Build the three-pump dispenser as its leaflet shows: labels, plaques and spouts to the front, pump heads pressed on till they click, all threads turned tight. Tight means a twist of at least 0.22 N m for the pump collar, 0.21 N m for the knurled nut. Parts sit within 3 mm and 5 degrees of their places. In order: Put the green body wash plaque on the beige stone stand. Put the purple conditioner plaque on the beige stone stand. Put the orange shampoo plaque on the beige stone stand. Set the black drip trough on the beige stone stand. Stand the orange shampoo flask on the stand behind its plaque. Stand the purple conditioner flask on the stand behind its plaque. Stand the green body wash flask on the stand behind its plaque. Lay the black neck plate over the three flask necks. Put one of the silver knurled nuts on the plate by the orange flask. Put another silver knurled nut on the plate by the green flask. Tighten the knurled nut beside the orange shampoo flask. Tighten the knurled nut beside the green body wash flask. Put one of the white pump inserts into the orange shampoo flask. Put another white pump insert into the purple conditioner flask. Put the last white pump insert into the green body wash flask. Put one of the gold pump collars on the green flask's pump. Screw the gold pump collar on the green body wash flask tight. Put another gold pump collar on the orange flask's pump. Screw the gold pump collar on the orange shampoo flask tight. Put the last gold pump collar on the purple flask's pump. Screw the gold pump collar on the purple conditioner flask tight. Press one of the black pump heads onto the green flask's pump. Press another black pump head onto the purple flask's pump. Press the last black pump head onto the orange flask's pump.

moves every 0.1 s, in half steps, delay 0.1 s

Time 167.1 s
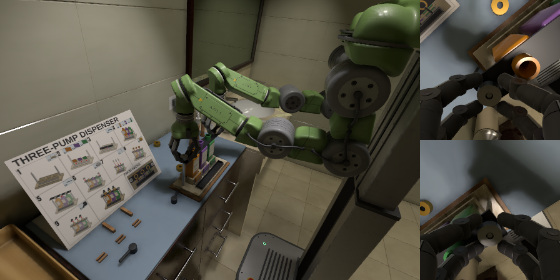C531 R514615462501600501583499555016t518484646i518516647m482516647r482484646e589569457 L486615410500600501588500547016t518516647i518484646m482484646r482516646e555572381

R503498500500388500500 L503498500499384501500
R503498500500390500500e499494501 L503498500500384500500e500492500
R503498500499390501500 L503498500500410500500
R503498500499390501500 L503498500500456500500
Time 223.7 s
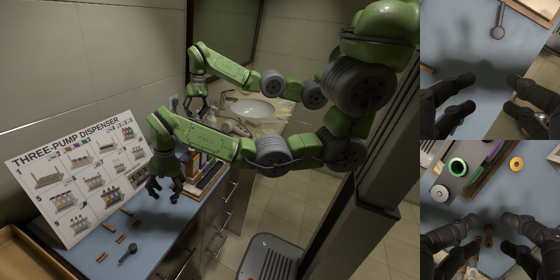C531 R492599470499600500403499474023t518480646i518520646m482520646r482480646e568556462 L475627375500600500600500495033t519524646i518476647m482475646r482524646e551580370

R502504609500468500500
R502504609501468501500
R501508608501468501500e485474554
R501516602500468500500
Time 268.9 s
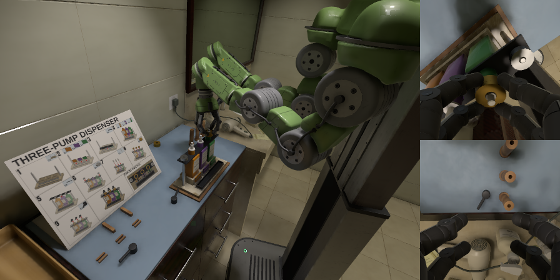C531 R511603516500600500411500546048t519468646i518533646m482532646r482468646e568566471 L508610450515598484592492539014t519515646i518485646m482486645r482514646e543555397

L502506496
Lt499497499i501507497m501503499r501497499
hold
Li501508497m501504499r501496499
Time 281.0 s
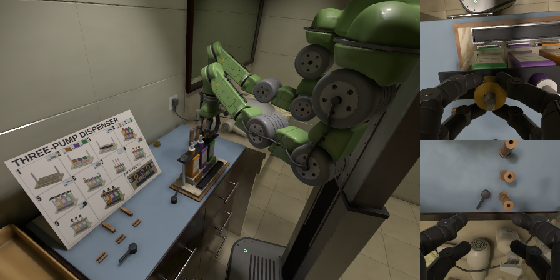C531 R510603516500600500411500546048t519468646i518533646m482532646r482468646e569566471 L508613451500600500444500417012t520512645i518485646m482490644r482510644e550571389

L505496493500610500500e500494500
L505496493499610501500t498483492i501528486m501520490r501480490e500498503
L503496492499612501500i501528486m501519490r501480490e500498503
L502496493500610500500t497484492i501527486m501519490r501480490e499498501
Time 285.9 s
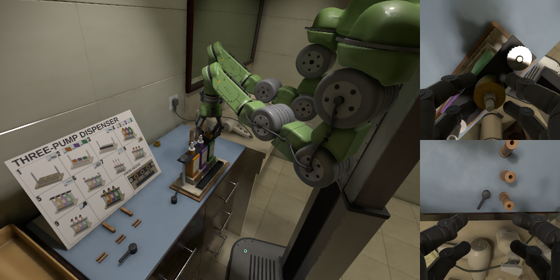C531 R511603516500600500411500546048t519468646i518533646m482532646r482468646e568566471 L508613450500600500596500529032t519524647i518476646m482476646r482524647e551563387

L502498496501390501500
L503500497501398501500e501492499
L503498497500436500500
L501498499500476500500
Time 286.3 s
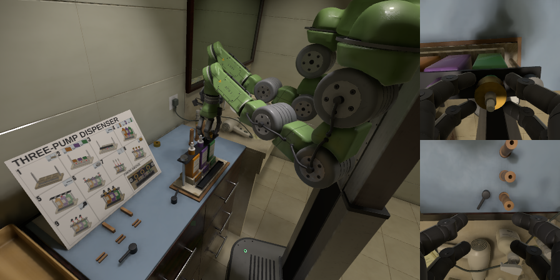C531 R511603516500600500411500546048t519468646i518533646m482532646r482468646e568566471 L508613450500600501550500587032t519524647i518476646m482476646r482524647e552562386

hold
hold
L503498497500504500500t500496499i500502500m500502500r500497500
Lt500494499i500508500m500507500r500492500
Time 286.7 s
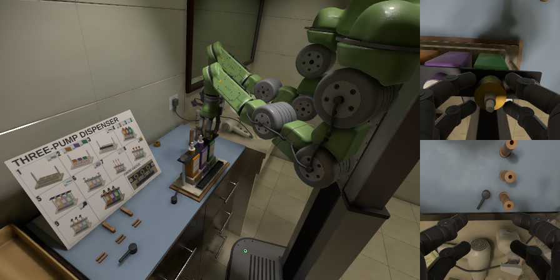C531 R511603516500600500411500546048t519468646i518533646m482532646r482468646e568566471 L508613450500600500546500589032t519524647i518476646m482476646r482524647e552562387

L502500496500504500500t500494500i500510500m500509500r500493500
L500500497500512500500t500496500i500505500m500504500
L500498497500550500500t500496500i500504500m500504500r500495500
L501498499500588500500t500493498i500510497m500509497r500490497
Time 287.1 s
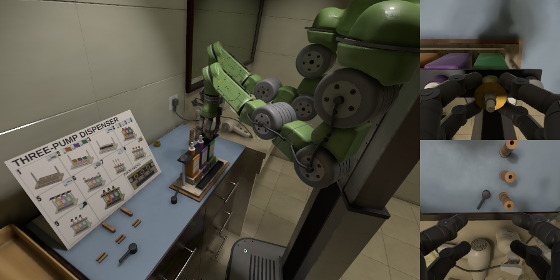C531 R511603516500600500411500546048t519468646i518533646m482532646r482468646e568566471 L508613450500600500554500584018t519518647i518483647m482483646r482517647e551562387

L503500497500606500500t500483492i500528486m500526488r500473487
L503500497501610499500t499473484i500540474m500538475r500461474
L503498497501610499500t499472483i500541471m500539473r500460472
L503496497501610501500t499475486i500539474m500536476r500463475
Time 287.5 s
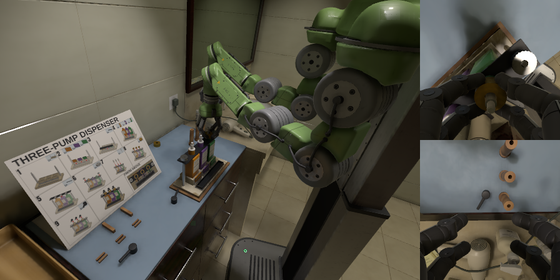C531 R510603516500600500411500546048t519468646i518533646m482532646r482468646e568566471 L508613450501600500598499521009t520512644i518487645m482488645r482512645e551565387

L503496497501610501500t499477487i500537476m500535477r500464476
L503496497501612499500t498479488i500536477m500533479r500466478
L503496497500610497500t498481489i500534479m500531481r500468480
L504496496500610500500t498482490i500533480m500530482r500469481
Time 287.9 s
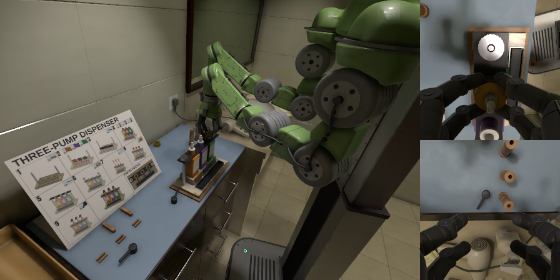C531 R510603516500600500411500546048t519468646i518533646m482532646r482468646e568566471 L508613450500600500582500442008t520511644i518487645m482489645r482512645e551569388

L504496496500610500500i500532481m500529483r500470482
L504496496499610499500e496500504
L504496496499610499500t498483491i500531482
L504496496499612499500e496498504
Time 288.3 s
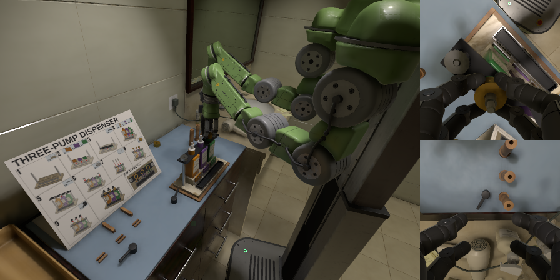C531 R510603516500600500411500546048t519468646i518533646m482532646r482468646e569566471 L508613450500600500513500401009t520511644i518487645m482489645r482512645e550571389

L504496496500612500500m500528484r500471483e496494504
L503496494500610500500e497494503
L503496494500610500500e496498504
L503496494497610500500e496498504
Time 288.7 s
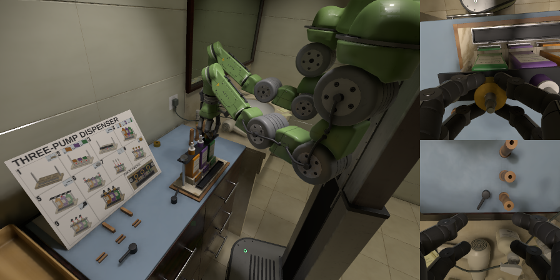C531 R511603516500600500411500546048t519468646i518533646m482532646r482468646e569566470 L508613450500600500436500423009t520512644i518487645m482489645r482512645e550571389

L503496494499610501500e498496504
L503496494500610500500t498483491m500527484e499496501
L502496493500610500500
L502496493499610501500e498502504
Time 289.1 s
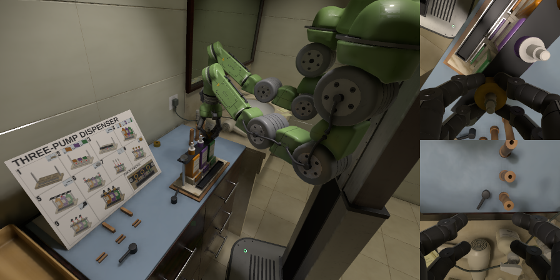C531 R510603516500600500411500546048t519468646i518533646m482532646r482468646e569566470 L508614450500600500400500495008t520512644i518487645m482489645r482512645e550572389

Re497502503 L500496494499610501500e499494501
L500496494499610501500
L500496494501610501500
L500496494501610501500
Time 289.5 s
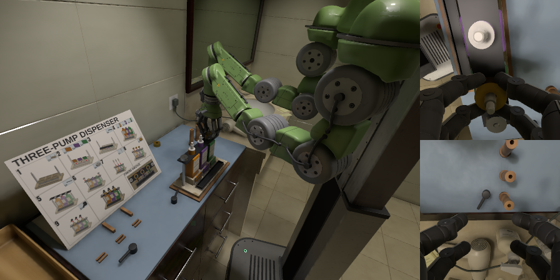C531 R511603516500600500411500546048t519468646i518533646m482532646r482468646e568566471 L508614450500600500429500570009t520512644i518487645m482489645r482512645e550572389

L502496496500610503500
L500496497499610501500
L500496497500610500500
L500496497501602501500
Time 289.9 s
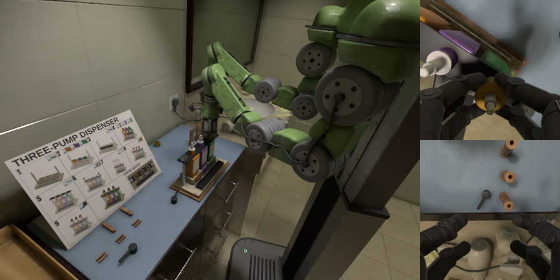C531 R511603516500600500411500546048t519468646i518533646m482532646r482468646e568566471 L508614450500600500504500600009t520512644i518487645m482489645r482512645e550576390

L500496497501564501500
L501496499500524500500
Lt498485492i501528484m501525486r501474485e503480494
Lt498490495i501522489m501519491r501480490
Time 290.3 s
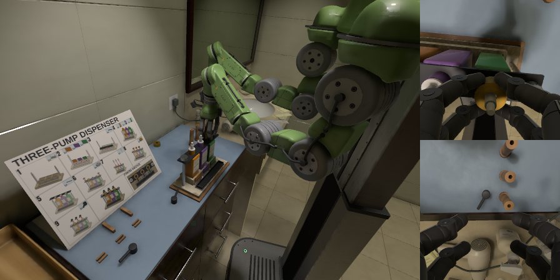C531 R511603516500600500411500546048t519468646i518533646m482532646r482468646e568566471 L508614450500600500542500591009t520512644i518487645m482489645r482512645e549578390

L503496497501498501500t499491496i501518492m501516493r501483492
Lt499497499i500506498m500505498r500494498
L501496499501496501500t500499500i500499500m500499500r500501500
L503496497500494500500t500500499i500499500m500499500
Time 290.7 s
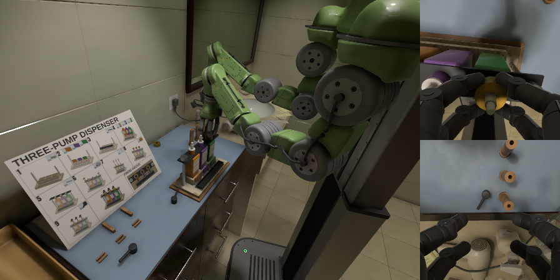C531 R510603516500600500411500546048t519468646i518533646m482532646r482468646e568566471 L508614450499600500541500591011t520513645i518486646m482488645r482513645e549579390

L503496497500488500500t500501499i500499499m500499499r500501499
L501498499501454499500t500502499i500499499m500499499r500502499
L502498496500416500500t499506500i500494500m500494500r500506500
L502498496500396500500t499509501i500492500m500491500r500510501
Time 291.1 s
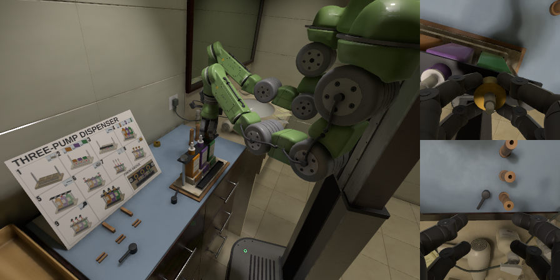C531 R510603516500600500411500546048t519468646i518533646m482532646r482468646e568566471 L508614450500600500517500599016t520515644i518484645m482485645r482515645e549578390

L503498497500394500500t498508502i500492501m500491501r500510502
L500498497500394500500t499504501i500496500m500495501r500505501
L500500497500394500500t499501501i500499501
L500500497500394500500m500500501r500499500
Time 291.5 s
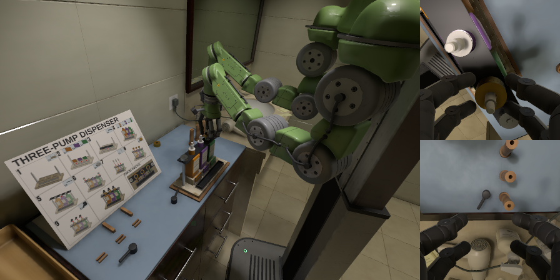C531 R511603516500600500411500546048t519468646i518533646m482532646r482468646e568566471 L508613450500600500441500581032t519524646i518476646m482476646r482525646e550573389

L503498497499394501500
L503498497499394501500
L503498497500394500500
L502498496501394501500
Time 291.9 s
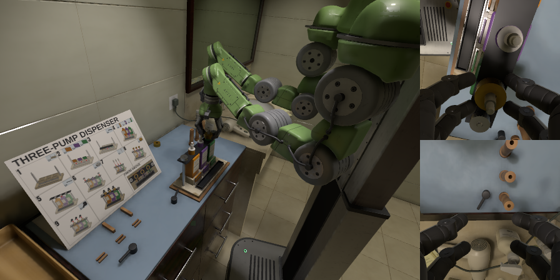C531 R511603516500600500411500546048t519468646i518533646m482532646r482468646e568566471 L508613450500600499401500514032t518524647i518476647m482476647r482524646e551568388

L500500497501394501500
L501500499500394500500
L501498499500394500500e497492503
L501498499500394500500e497504503
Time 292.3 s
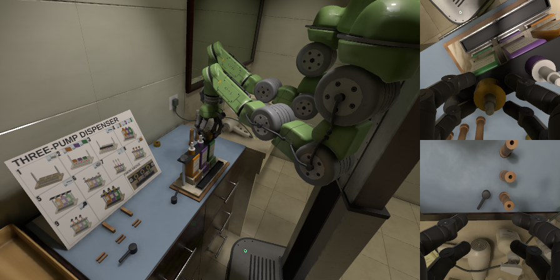C531 R511603516500600500411500546048t519468646i518533646m482532646r482468646e568566471 L508614450500600499421499439031t518524647i518476647m482476647r482524646e551563388

L503498497501394499500
L502496496500394500500e497496500
L502498496500392500500e499502501
L501500499500394500500e499502501
